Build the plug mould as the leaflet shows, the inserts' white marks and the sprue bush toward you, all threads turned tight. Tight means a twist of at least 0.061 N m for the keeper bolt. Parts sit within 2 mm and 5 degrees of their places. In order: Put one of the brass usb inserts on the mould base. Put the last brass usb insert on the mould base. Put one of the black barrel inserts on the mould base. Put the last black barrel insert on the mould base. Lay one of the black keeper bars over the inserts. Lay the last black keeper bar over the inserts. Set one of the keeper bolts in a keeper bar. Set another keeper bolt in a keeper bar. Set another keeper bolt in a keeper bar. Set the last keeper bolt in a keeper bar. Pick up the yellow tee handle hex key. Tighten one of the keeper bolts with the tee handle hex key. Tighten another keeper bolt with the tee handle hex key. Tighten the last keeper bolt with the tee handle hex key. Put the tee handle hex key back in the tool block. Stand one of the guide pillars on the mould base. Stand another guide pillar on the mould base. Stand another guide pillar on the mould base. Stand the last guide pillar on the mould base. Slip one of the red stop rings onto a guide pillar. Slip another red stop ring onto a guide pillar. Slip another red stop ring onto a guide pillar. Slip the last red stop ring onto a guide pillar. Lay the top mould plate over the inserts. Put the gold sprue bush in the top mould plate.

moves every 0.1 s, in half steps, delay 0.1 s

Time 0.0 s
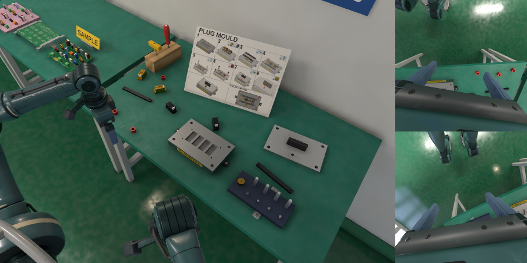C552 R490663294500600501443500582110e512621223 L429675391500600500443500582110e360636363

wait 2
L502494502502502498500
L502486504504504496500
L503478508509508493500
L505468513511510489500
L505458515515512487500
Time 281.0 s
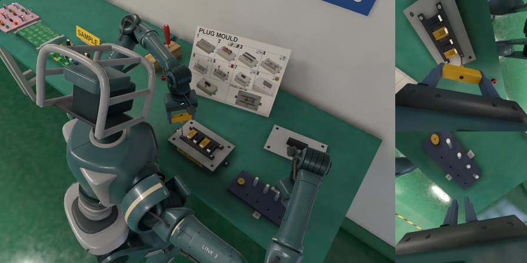C552 R568690337500600500593500536016e534660275 L487698422499600503400499494075e443642481

L506502497498606498500
L507500495498606498500
L507500495498606498500e507528509
L505500494498608498500
L505500494498606498500
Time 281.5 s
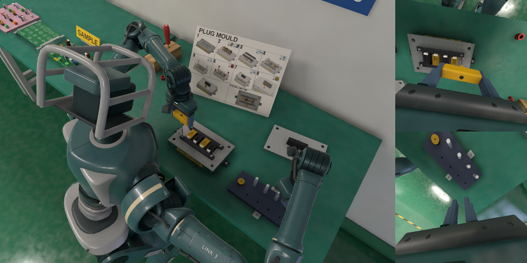C552 R568690337500600500593500536016e534660275 L488698422501600502442499582075e446649483

L505500492498606498500e507528507
L503498492498600498500e506522505
L503490494496562498500e500512504
L502482496496516498500
L502482498496460498500
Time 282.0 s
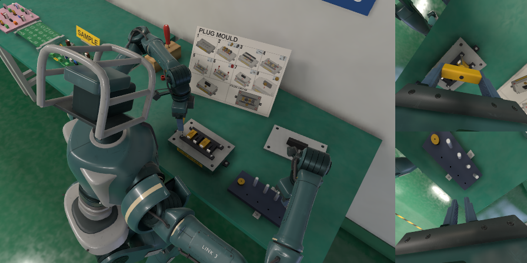C552 R568690337500600500593500536016e534660275 L488697421501600500515500599075e447653483

L500494504498416500500
L499500506498398502500e488472497
L498500504498396502500
L498500504500394502500
L498500504500394502500e489470493
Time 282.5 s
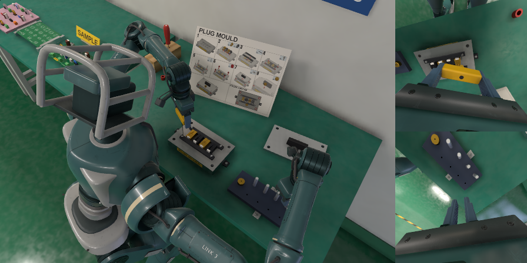C552 R568690337500600500593500536016e534660275 L488696422502600501437500578075e445647482

L496500502498396500500
L496500502498396500500
L496500500498396502500e489472491
L496500500498394502500
L494500497500394502500
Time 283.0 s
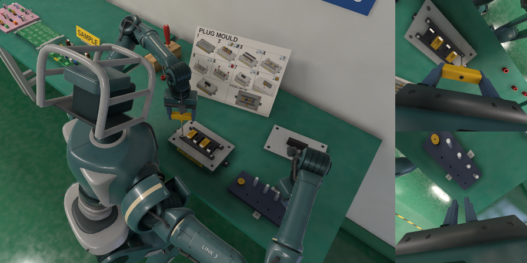C552 R568690337500600500593500536016e534660275 L487696422499600501401499489075e441639480

L496500500500394502500e487468487
L496500498500396500500
L496500496498396500500
L498500496498396500500e485468485
L498500496500396502500
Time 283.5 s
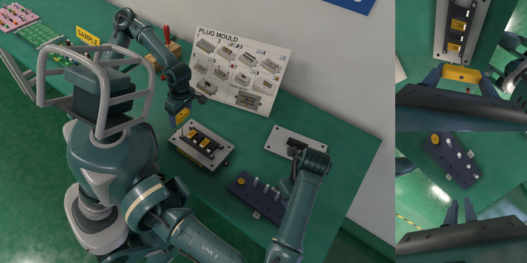C552 R568690337500600500593500536016e534660275 L486696421497600500456499410075e438630476

L498500496500394502500
L500500496500396500500e484468478
L502500496500394500500
L502500496498394502500
L502500498498394502500e483464470
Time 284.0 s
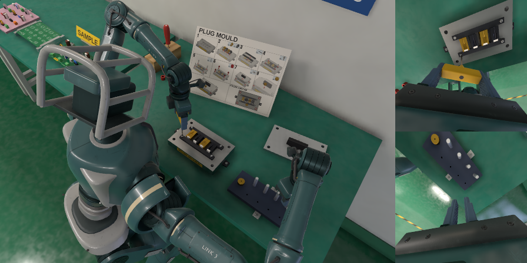C552 R568690337500600500593500536016e534660275 L486696420498600498553500415075e434622470

L502500498500396500500
L504500498500396500500
L504500500500396502500
L504500500500396502500
L504500500500394500500
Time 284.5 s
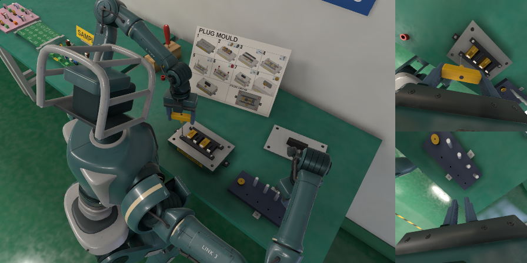C552 R568690337500600500593500536016e534660275 L487696420499600497600500499075e430612460

L504500502500394500500
L504500502500402500500
L502500502500440500500
L500500502500480500500
hold
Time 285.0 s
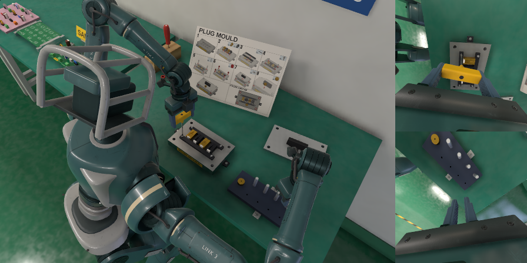C552 R568690337500600500593500536016e534660275 L488696420502600498572500570075e427606450

hold
L500500498500500502500
hold
L500506500
L500512500
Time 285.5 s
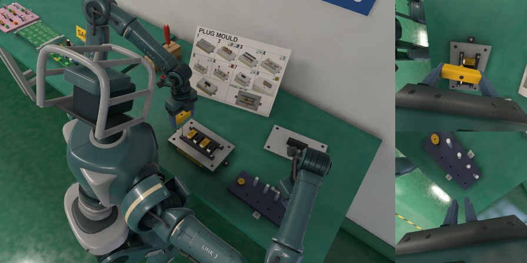C552 R568690337500600500593500536016e534660275 L488696420501600497571501570075e428606450

L500510500
hold
hold
L498506498500544500500
L496506498500588500500
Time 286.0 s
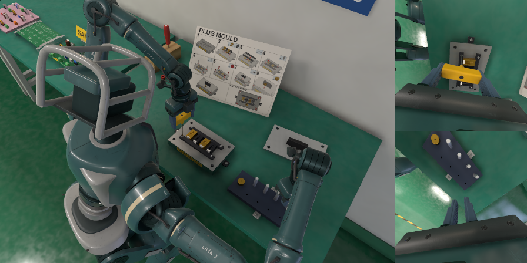C552 R568690337500600500593500536016e534660275 L488697420501600498580500560075e429607452

L496506498498602500500
L496506498498606500500
L496506500498606500500e514534544
L496506500498606500500
L496506500498606500500
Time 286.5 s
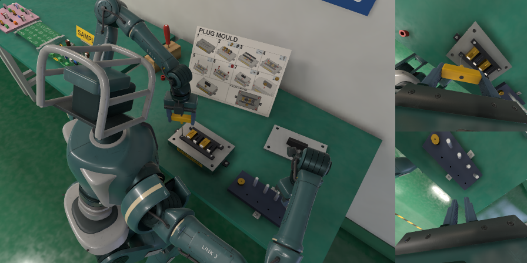C552 R568690337500600500593500536016e534660275 L487698420498600498594501466075e433616464

L496506502498604500500
L498506502496604500500
L498506502496598500500
L500504500498562498500e506520517
hold
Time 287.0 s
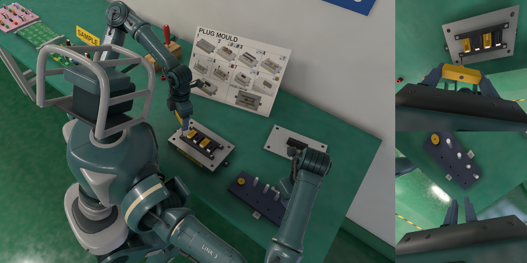C552 R568690337500600500593500536016e534660275 L486698421497600499537501407075e436624472

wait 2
L502510498
L500516498
L500522498496502500500
L502528498496504500500
L502528500496522500500
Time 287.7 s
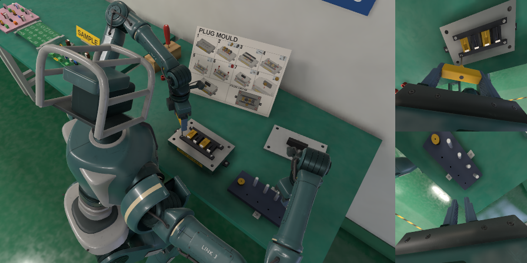C552 R568690337500600500593500536016e534660275 L486698421497600500535501406075e436624472

L500528500496544500500
L500528500496552500500
L500528500496552502500
L500528502496554502500e509524515
L500528502496554502500
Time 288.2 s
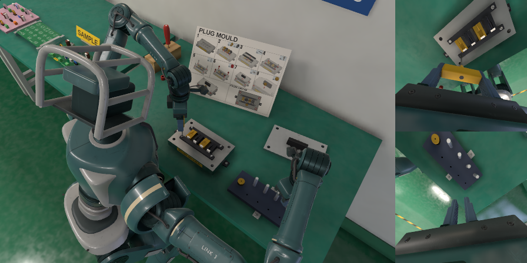C552 R568690337500600500593500536016e534660275 L486698421497600501495501400076e438628475

L498526502496554500500
L498526502498554502500
L500526502498554502500
L500526502498552502500
L500526502498552502500
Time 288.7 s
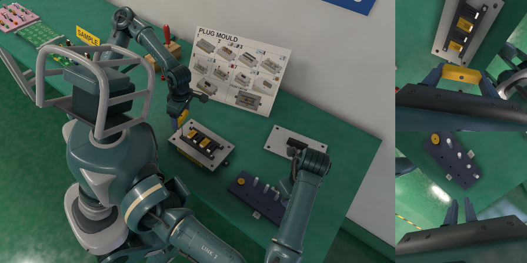C552 R568690337500600500593500536016e534660275 L486698422498600501448500415075e439633478

L500526502498554502500e509520509
L500526502498554500500
L502526502500554500500
L502526502500554502500
L502526502500554502500
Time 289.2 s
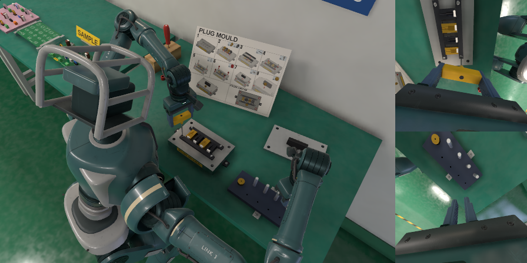C552 R568690337500600500593500536016e534660275 L486698422499600501413499450075e441637479

L502526502500552500500
L502526502500552500500
L504526502500554500500e505518509
L504526502500554498500
L504524502500554498500
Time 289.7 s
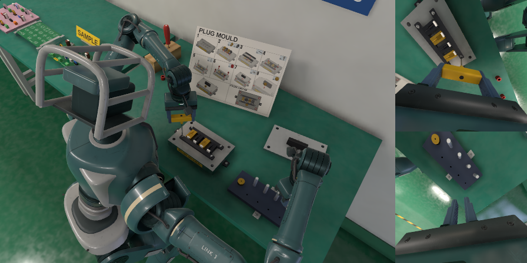C552 R568690337500600500593500536016e534660275 L487698422498600501400498498075e442640481

L504524502500552498500
L504524502500538498500
L504524502500526498500
L504524500500520498500
L504524500500518498500
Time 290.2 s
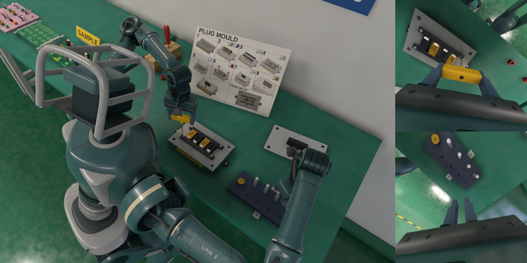C552 R568690337500600500593500536016e534660275 L487698422499600501406499533075e443643482

L504524500498518498500
L502500500500500500500
L502500500500492500500
hold
hold
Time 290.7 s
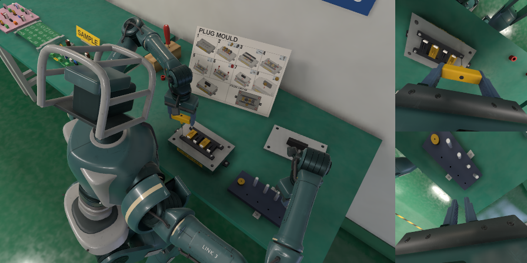C552 R568690337500600500593500536016e534660275 L487698422498600501407498537075e444644481

hold
L502486502500492500500
L506472505500480498500
L507474507500448498500
L507484509500414500500e485472493
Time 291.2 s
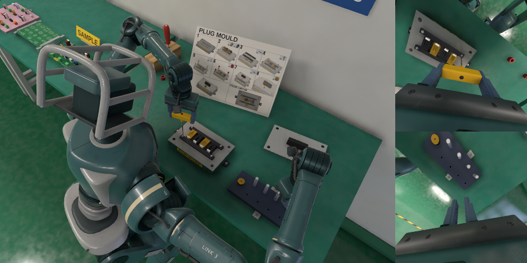C552 R568690337500600500593500536016e534660275 L488694423499600501403499525075e442641481

L509492509498398500500e483468490
L509494509498392500500e483470490
L509494509498390500500e485470489
L509494509500392500500e485470487
L509494509500392500500e487470485
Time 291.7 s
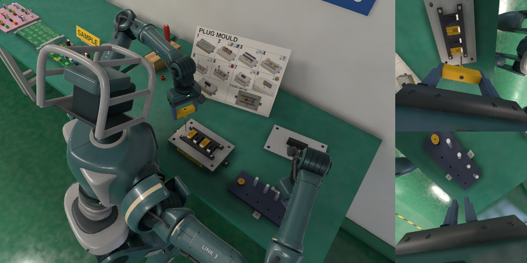C552 R568690337500600500593500536016e534660275 L490692425499600500426499433075e438632478

L509494507500390500500e487470485
L507494507500390500500e486470483
L507494507500392500500e486470481
L507494507498390500500e486470481
L507496507498390500500e486468479
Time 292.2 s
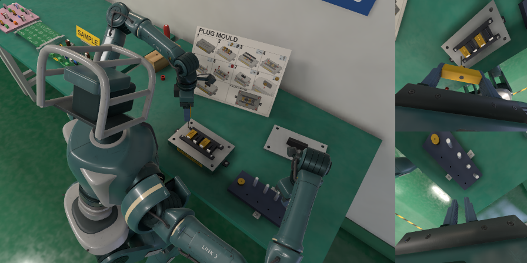C552 R568690337500600500593500536016e534660275 L492690427499600499522499402075e434624473

L507496509500392500500e486468475
L507496509500392500500e489470473
L507496507498390502500e489470471
L507496507498392502500e489468467
L507498507498392500500e491474469
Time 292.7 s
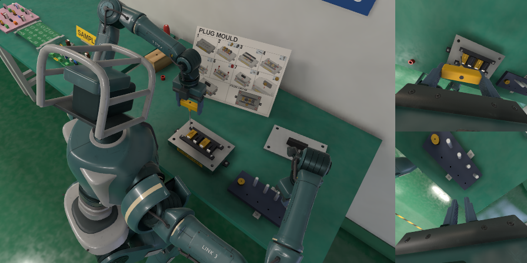C552 R568690337500600500593500536016e534660275 L494689429499600498596500471075e431615465

L507500507498396500500e496486484
L509506509498416500500e501494490
L511514511500438500500
L507522507500464500500
L504526502
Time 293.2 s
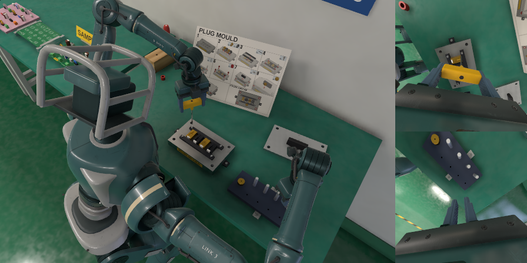C552 R568690337500600500593500536016e534660275 L497691432501600498588500547075e431613461

L502520502
hold
L500500500500500500500
hold
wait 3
L498500502502500502500
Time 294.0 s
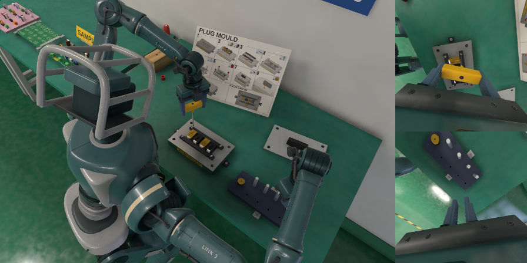C552 R568690337500600500593500536016e534660275 L497694432501600498587500549075e432613461

L496502504506500505500
L498504502
L498508500
L498512500
L500512500
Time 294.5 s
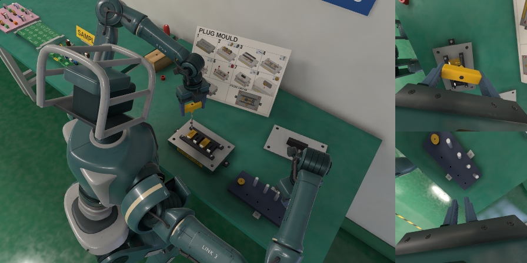C552 R568690337500600500593500536016e534660275 L497696432499600500587501549075e433613460

L500508500
L500506500
hold
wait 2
L498504500500544500500
L496504500500590500500
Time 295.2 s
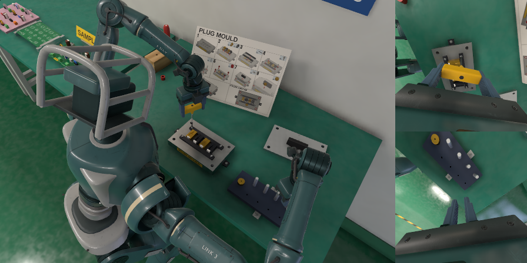C552 R568690337500600500593500536016e534660275 L497697432499600501589500545075e434614462

L496506500498604500500
L498506500498606500500
L498506500498608500500
L498506502498606500500e503534532
L498504502498606498500
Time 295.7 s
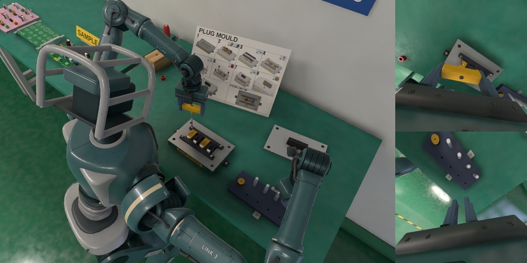C552 R568690337500600500593500536016e534660275 L496697433499600500587501450075e435624472

L498504502498608498500
L500504502498606500500
L500504502498606500500e506532523
L500504502498606498500
L502504502498606498500
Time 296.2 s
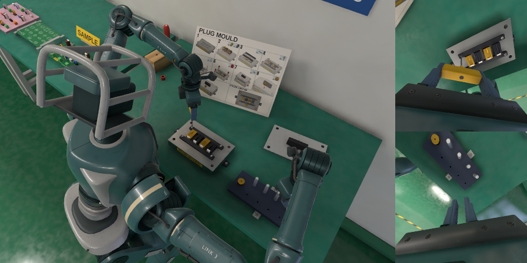C552 R568690337500600500593500536016e534660275 L495697433499600499504499400075e436632478

L504502502498606500500e508530517
L504502502498608500500
L504502500498608498500
L504502500498606498500e507526511
L504502500498606498500
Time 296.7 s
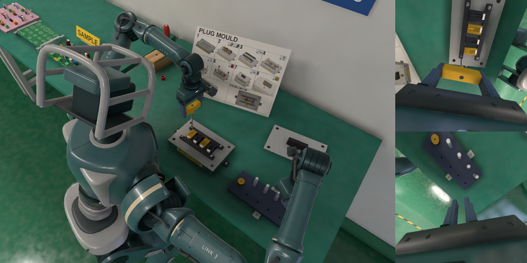C552 R568690337500600500593500536016e534660275 L496697434498600499418498444075e439640482

L504502498498606498500
L504502498498604498500e511524507
L506502499498606498500
L504502496498608498500
L504502496498606498500e510522503
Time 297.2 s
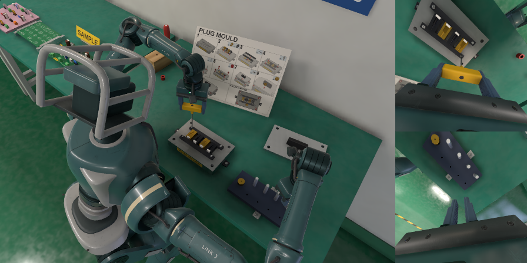C552 R568690337500600500593500536016e534660275 L496698434497600500408498540075e442647484

L504502496498606498500
L504500496498606498500
L503500494498604498500e508518503
L503500494500606498500
L503500494500604498500
